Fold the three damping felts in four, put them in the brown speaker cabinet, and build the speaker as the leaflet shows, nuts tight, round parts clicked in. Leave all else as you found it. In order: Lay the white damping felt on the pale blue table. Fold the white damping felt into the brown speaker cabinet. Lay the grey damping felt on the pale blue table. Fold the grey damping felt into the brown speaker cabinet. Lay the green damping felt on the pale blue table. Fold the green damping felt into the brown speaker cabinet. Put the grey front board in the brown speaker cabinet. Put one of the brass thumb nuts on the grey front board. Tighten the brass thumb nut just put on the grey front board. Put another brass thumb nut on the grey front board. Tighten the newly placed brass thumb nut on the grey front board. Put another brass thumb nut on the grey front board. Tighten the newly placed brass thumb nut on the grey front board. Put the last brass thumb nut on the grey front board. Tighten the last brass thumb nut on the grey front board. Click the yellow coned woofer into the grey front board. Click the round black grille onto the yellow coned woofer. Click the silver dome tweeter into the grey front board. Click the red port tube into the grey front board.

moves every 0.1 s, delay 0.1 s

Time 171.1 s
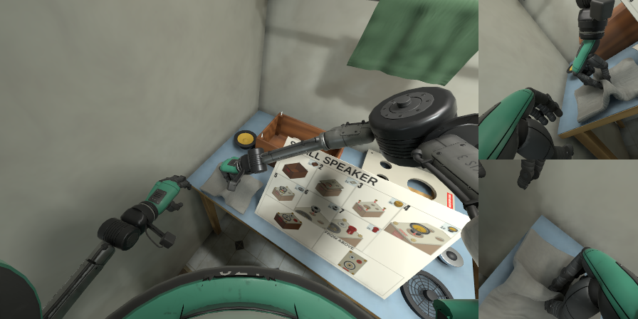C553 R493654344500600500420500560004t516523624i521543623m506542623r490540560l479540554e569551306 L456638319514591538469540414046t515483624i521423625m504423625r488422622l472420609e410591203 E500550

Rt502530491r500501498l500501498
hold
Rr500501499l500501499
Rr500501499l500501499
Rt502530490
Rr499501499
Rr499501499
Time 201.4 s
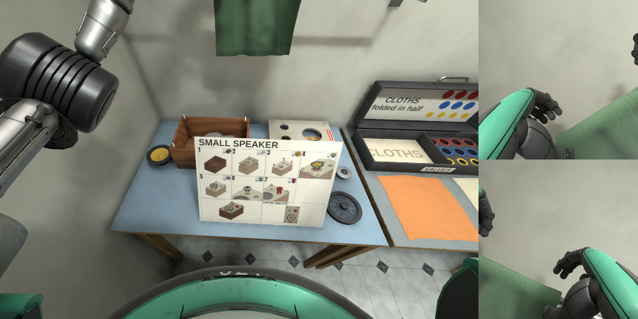C552 R539517402471576558503440580052t515514624i524580625m506580625r490540566l479539560e604512290 L496517405505587548496548413052t515486624i521420625m504420625r488420621l472418609e446535308 E500550

R495514511e495503505 L501516510500500499500
R495514511 L501516509
R496512510 L501513508
R497509508 L501510507
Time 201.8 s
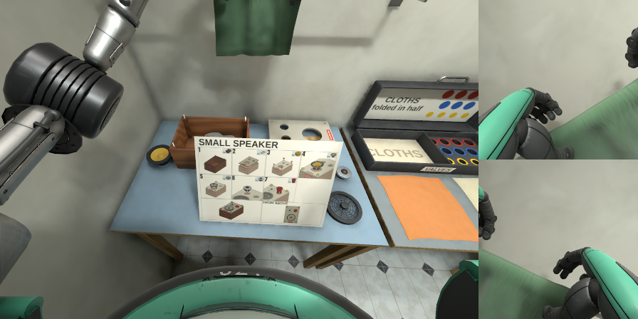C552 R537522406471576558504440580052t515514624i524580625m506580625r490540566l479539560e601514293 L496522408506587548497549413052t515486624i521420625m504420625r488420621l472418609e447537308 E500550

R498506506 L500507505
hold
hold
hold
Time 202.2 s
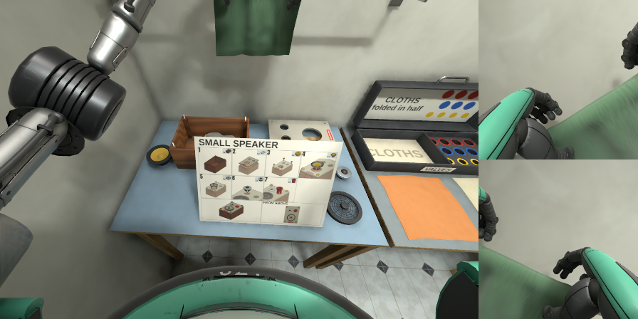C552 R536524408471576558504440580052t515514624i524580625m506580625r490540566l479539560e600515294 L496524409506587548497549413052t515486624i521420625m504420625r488420621l472418609e447538308 E500550

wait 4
Rt500505500i500496500m500496500 Lt500495500i500504500m500504500r500504500l500504500
Rt500506500i500495500m500495500 Lt500494500i500505500m500505500r500505500l500505500
Rt500506500m500495500 Li500505500m500505500r500505500l500505500
Rt500504500i500496500m500495500 Lt500496500i500505500m500505500r500505500l500505500
Rt500504500i500496500m500495500 Lt500496500i500505500m500505500r500505500l500505500
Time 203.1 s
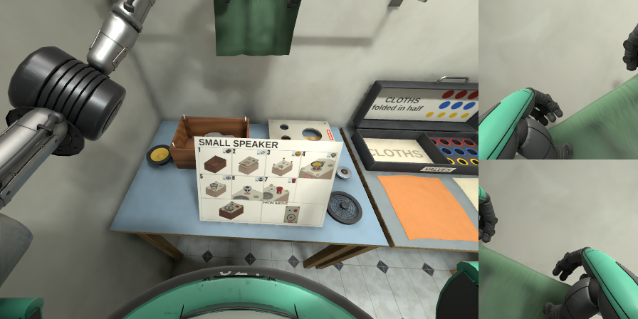C552 R536524408471576558504440580042t515519624i524576625m506576625r490540566l479539560e600515294 L496524409506587548497549413042t515481624i521424625m504425625r488424622l472422609e447538308 E500550

Rt500504500i500496500m500495500 Lt500496500i500505500m500505500r500505500l500505500
Rt500504500i500496500m500495500 Lt500496500i500505500m500505500r500505500l500505500
Rt500504500i500496500m500495500 Lt500496500i500505500m500505500r500505500l500505500
Rt500504500i500496500m500495500 Lt500496500i500505500m500505500r500505500l500505500
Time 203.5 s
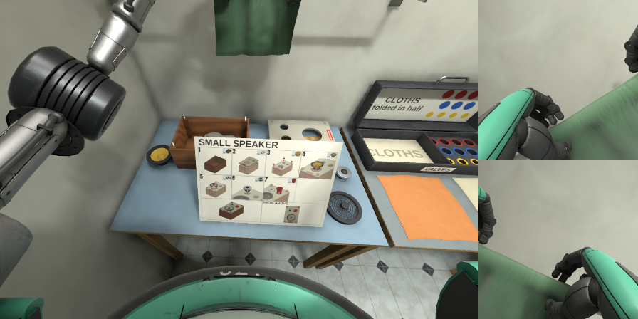C552 R536524408471576558504440580032t515523625i524571625m506569625r490540566l479539560e600515294 L496524409506587548497549413031t515477624i521431625m504431625r488430622l472429609e447538308 E500550

Rt500505500i500496500m500495500 Lt500496500i500505500m500505500r500505500l500505500
Rt500505500i500496500m500495500 Lt500495500i500505500m500505500r500505500l500505500
Rt500505500i500496501m500494500 Lt500495500i500505500m500506500r500505500l500505500
R500501501t500505500i500496500m500494499 Lt500495500i500506500m500506500r500505500l500505500
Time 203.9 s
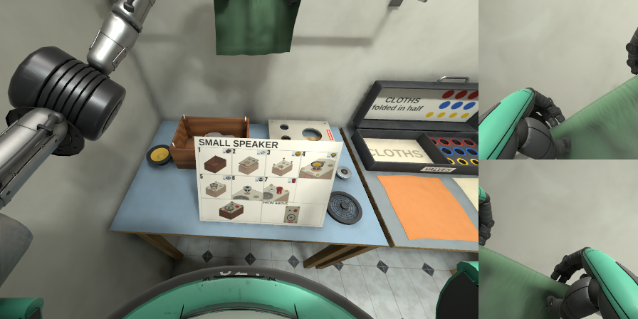C552 R536524408471576558504440580022t515529625i524566625m506565626r490540566l479539560e600515294 L496524409506587548497549413021t515472625i521436626m504436626r488437622l472435609e447538308 E500550

Rt500506500i500494500m500493499 Lt500493499i500507499m500507499r500505500l500505500
Rt500507499i500493499m500497498 Lt500492499i500508499m500503498r500506500l501505500
Rt500503499i500492499 Lt500495499i500504499m500504498r500508499l501505500
Rt500508498i499495499m500494498 Lt500490498i500506498m500505498l500504500
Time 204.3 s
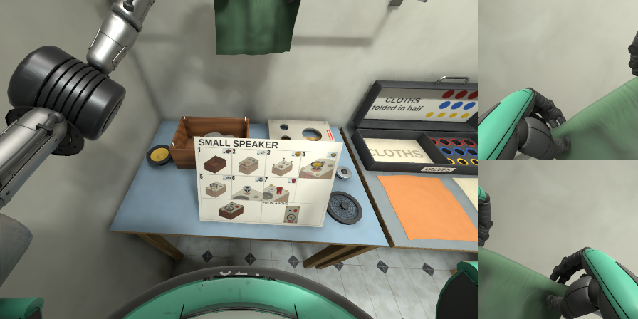C552 R536524408471576559504440580019t515529626i525564626m507563627r490540566l479539560e600515294 L496524409506587549497549413019t515472625i521439626m504438627r487440623l472442609e447538308 E500550

Rt500512497i498493498m500492498r500500498l500500498 Lt501485496i500509497m500506498r501505498
Rt501517495i498492497m499490496r500500497l501500497 L499503501499499500500t501483495i499510497m500507498r501506498
Ri498491497m499490496r500500497 Li499509497r501505498
Rr500500497l501501497
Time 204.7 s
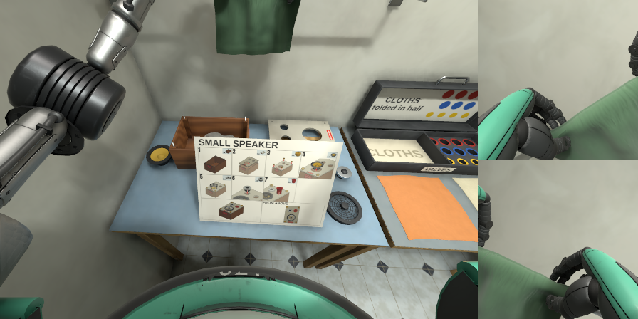C552 R536524408471576559504440580018t515530625i524564626m507563627r490540564l479539558e600515294 L496524409506587549496549413017t515472625i521440626m504439626r487441623l472445609e447538308 E500550

Rr500500497 L499503501
Rr500500497l500500498
Rr500500497l500500498
Rl500500498
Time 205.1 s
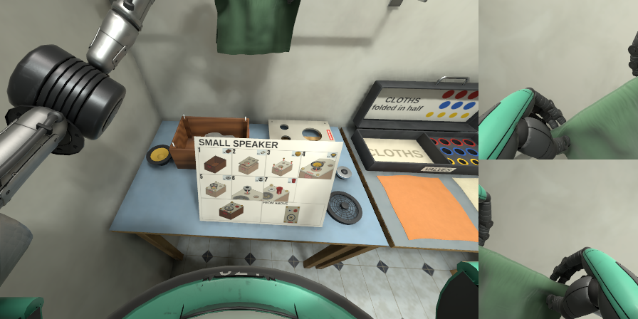C552 R536524408471576559504440580018t515530625i524564626m506563626r490540560l479540555e600515294 L496524409505587548497549413017t515471625i521440626m503439627r487441623l472445609e447538308 E500550

Rr500501498l500501498
Rr500501498l500501498
hold
Rr499501499l500501499
Rl500501499
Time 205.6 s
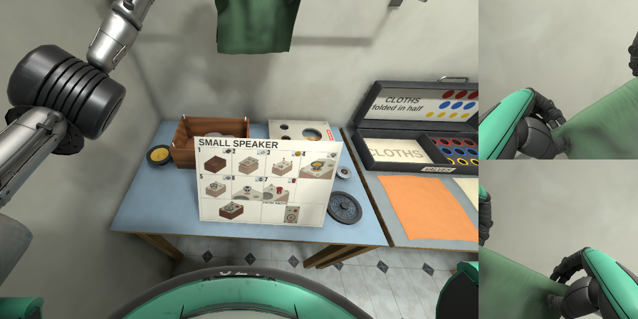C552 R536524408471576559504440580018t515530625i524564626m506563626r490541557l478541552e600515294 L496524409505587548497549413016t515470625i521440626m503439627r487441623l472445609e447538308 E500550

Rr500501499
Rr500502499
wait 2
L499503501
R500501500 L499502500
R500500500
R500499500 L500501500
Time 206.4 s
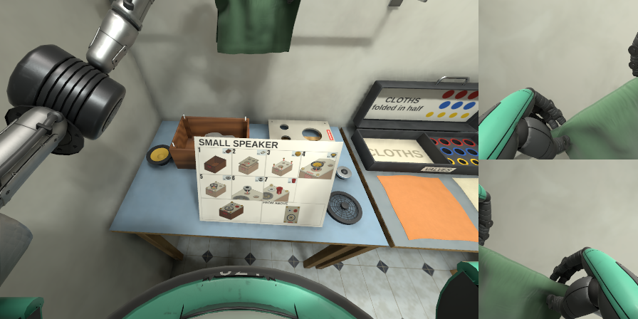C552 R536524408471576559504440580018t515530625i524564626m506563626r490543556l478542551e600515294 L496524409505587548497549413016t515470625i521440626m503439627r487441623l472445609e447538308 E500550

R500499499
R500498499 L500501500
L499501500
R500497498 L499501500
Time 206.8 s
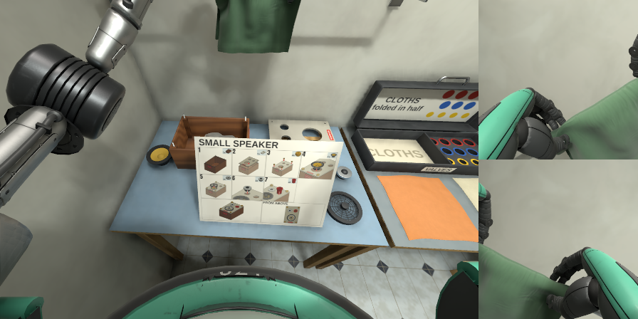C552 R536524408472576558504440580018t515530625i524564626m506563627r490543556l478542551e600515293 L496523409505587548497549413013t515468624i521441626m503440626r487442623l472446609e447537307 E500550

R500496498 L499501500
R499496498 L500501500
R499495498
L500501499
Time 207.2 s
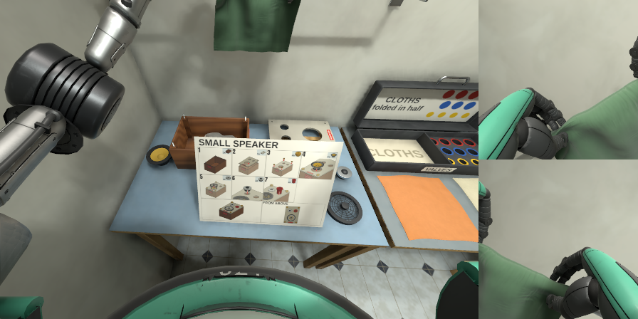C553 R536524407472576558504440580018t515531625i524564626m506563627r490543556l478542551e600515293 L496522408505587548497548413008t515465623i521442625m503441626r488444622l472446609e447537307 E500550

R499494497 L500500499m501504498
L500500499i500507498l500501500
R500493497 L500500499
R500493497 L500499498
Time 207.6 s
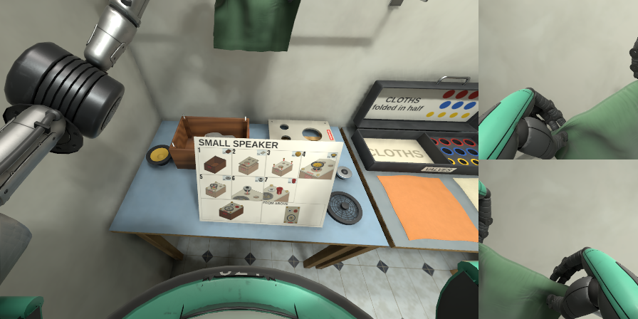C553 R536524407472576558504440580018t515530625i524564626m506564627r490543556l478542551e600514293 L496522408505588548497548412006t515464623i521442625m504442625r488445621l472446609e447537307 E500550

R500493497
R500495497i499493498 L500499499
R500498499 L500499500
R500500502
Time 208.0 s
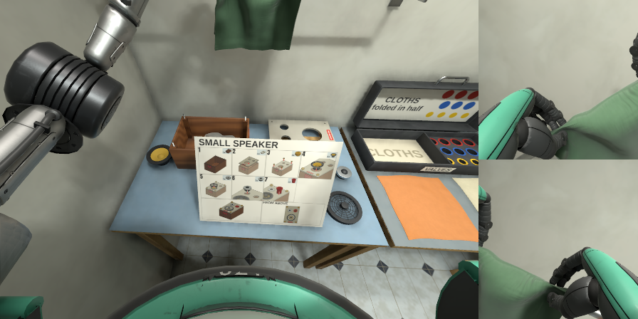C552 R536521406471576558504440580008t516536624i523557624m506561626r490543556l478542551e601514293 L496521408505587548497548412005t515463623i521443625m504443625r488446621l472446609e447537308 E500550

R500501503 L500500502
R500501502 L500500502
R500501501 L500499501
R500500501 L500499501
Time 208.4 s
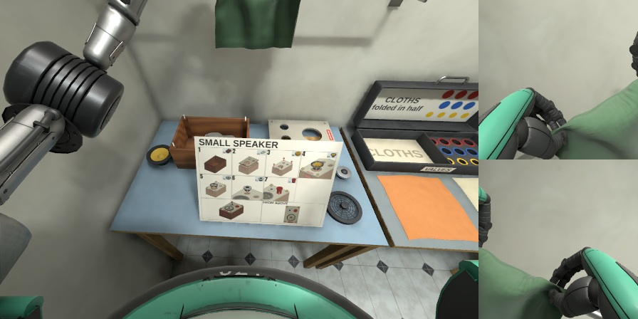C552 R536521406471576558503440580004t516538623i523557624m506558625r490543556l478542551e601514293 L496521407505587548497548412005t515463623i521444625m504443625r488446621l472446609e447537308 E500550

R500500501 L500499501
R500500501
R500500501 L500500501
R500499501 L500499501
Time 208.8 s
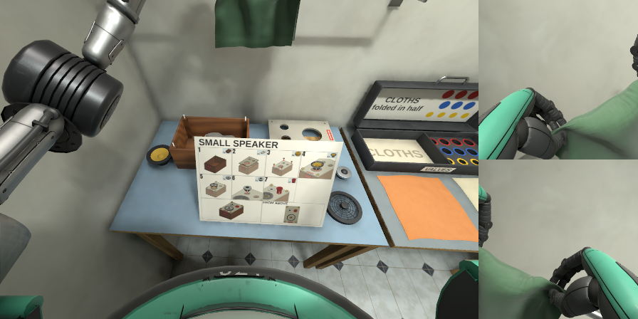C552 R536520405471576558504440580003t516539623i523557624m506557624r490543556l478542551e601514293 L496520407505587548497548412005t515463623i521444625m504443625r488446621l472446609e447536308 E500550

hold
L500501501
hold
hold
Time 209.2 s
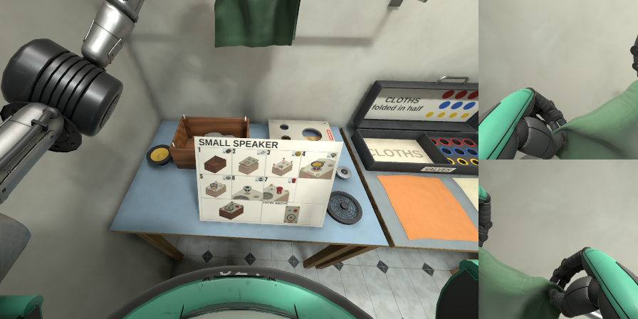C552 R536520405471576558504440580003t516539623i523557624m506557624r490543556l478542551e601513293 L496520407505587548497548413005t515463623i521444625m504443625r488446621l472446609e447536308 E500550

hold
hold
hold
hold
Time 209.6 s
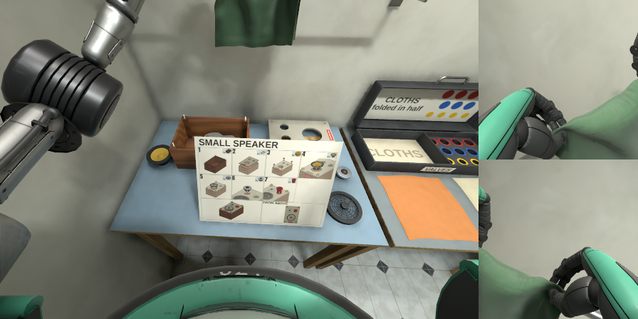C552 R536520405471576558504440580003t516539623i523557624m506557624r490543556l478542551e601513293 L496520407505587548497548412005t515463623i521444625m504443625r488446621l472446609e447536308 E500550

hold
hold
hold
hold
hold
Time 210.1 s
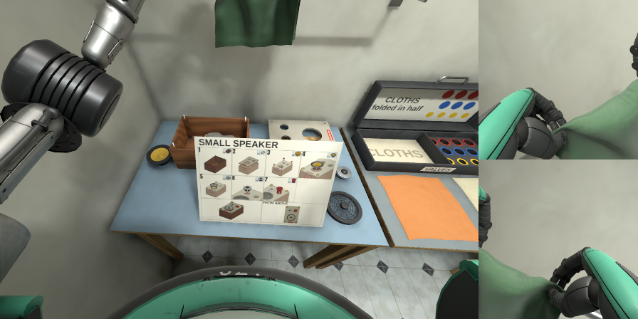C552 R536520405471576558504440580003t516539623i523557624m506557624r490543556l478542551e601513293 L496520407505588548497548412005t515463623i521444625m504443625r488446621l472446609e447536308 E500550

hold
hold
R500498500t500510497i500496499m500495498 L500498500t502489497i499507498m500504499
R500494499t501519493i499492497m499491496r500500501l500500501 L500494499t503481493i499512496m500506498r500502499
R499488497t502523490i498490496m499489495 L500488497t503476490i499515494m500507497r500503499
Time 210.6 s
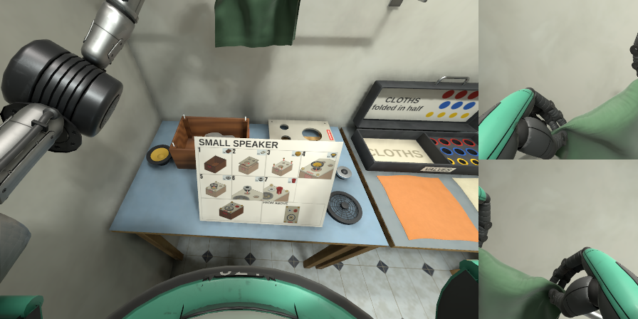C552 R536519405471576558504440580003t516539623i523557624m506557624r490543556l478542551e601513293 L496519406505588548497548412004t515463623i521443625m504443625r488446621l472446609e447536308 E500550

R499484495500500499500t502523489i498489495m499488494 L500484495i499516493m500508496l500501500
R499481493r500500499l501500499 L500481494t504476489
R500480493i499489496e503489493 L499479493l500502500
R500480493e502488493 L499479493m501508497r500502499
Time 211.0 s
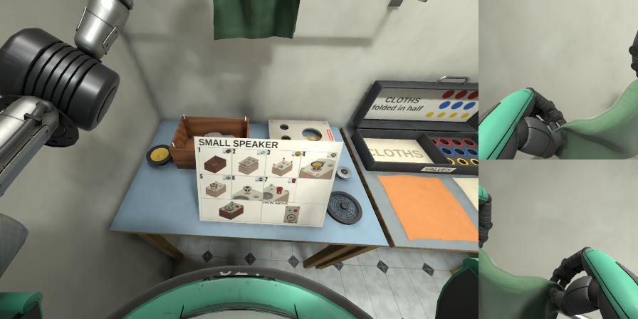C552 R536513403472576559503440580001t516541623i523557624m505556624r490543557l478542552e601511292 L496513404505587548497548413002t514461623i521444625m503444625r488447621l472447609e447533308 E500550

R500479493 L499479493
R500482491t502523490 L500482491
R500484488m500488494 L500484488t504476489i499516493m501508496
R500488482i497488495 L500488483
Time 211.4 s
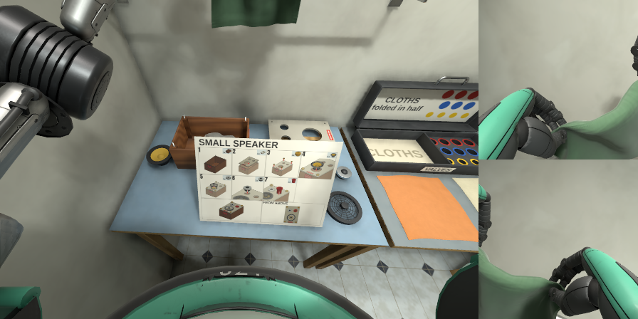C552 R536504399472576558503440580000t517541623i524557625m505556624r490543556l478542551e601507290 L495504400505588548497548412002t515461623i521444625m504444625r487447621l472449609e448528308 E500550

R499491478 L500492478e487502499
R499493475 L500494475e488502500
R499495474t502523489 L499496474e489503500
R500500474 L499500475499501500500e486505499
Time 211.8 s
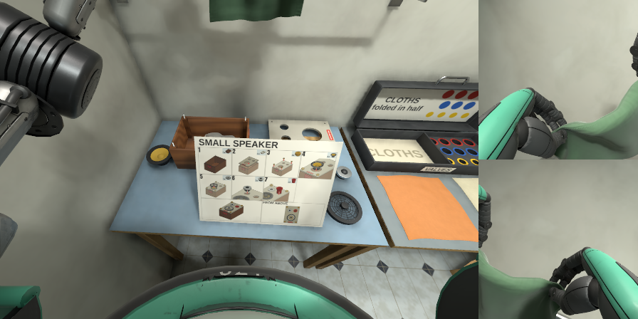C552 R536500390472576559503440580000t517542623i523558625m505556624r490543556l478542551e605506285 L496500391505587549497549413002t515461623i521444625m505444625r487448621l472449609e444528307 E500550

R500505475499501499500 L501505478499503500500e481504498
R500515476499502499500 L501515483498504501500e482509498
R499523478498504498500 L500523488498506501500
R500530479498505498500 L501531491497507500500
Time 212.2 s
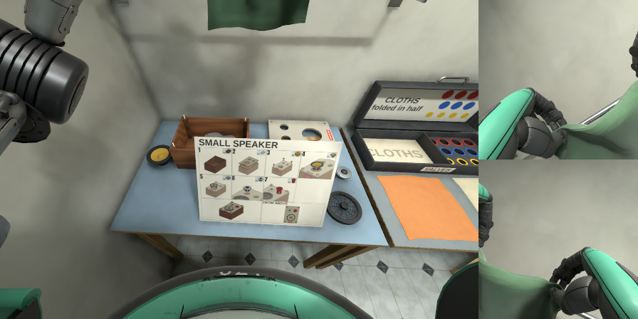C552 R536502379473576559504440580000t517542623i523558625m505556624r490543556l478542551e611507280 L496502382507588548494548413002t515461623i521444625m505444625r488448621l472449609e438531307 E500550

R500533479498505497500 L501533492497508500500
R500534479497505497500e509505491 L501534492497508500500
R499534479497505497500e507503492 L501533492498508501500
R500533480498505498500e506505494 L501533492498507501500
